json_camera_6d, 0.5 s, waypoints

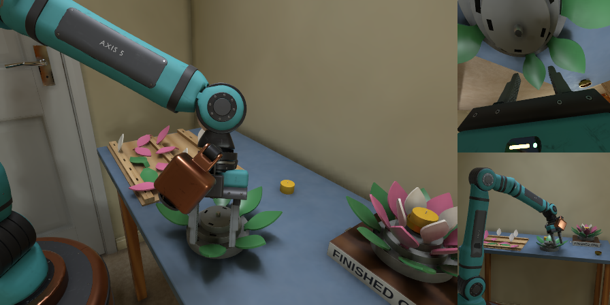R -28 150 480, -6 100 0, 100 6 -6, 57. Camera 406, 2 -91 -42
{"arm": {"position": [-0.028, 0.150, 0.480], "rotation": [0.060, 0.008, 0.998, 0.997, 0.056, -0.060], "gripper": 0.057}}

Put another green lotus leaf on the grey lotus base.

{"arm": {"position": [-0.094, 0.074, 0.561], "rotation": [-0.072, -0.111, 0.991, 0.996, 0.040, 0.077], "gripper": 0.025}}
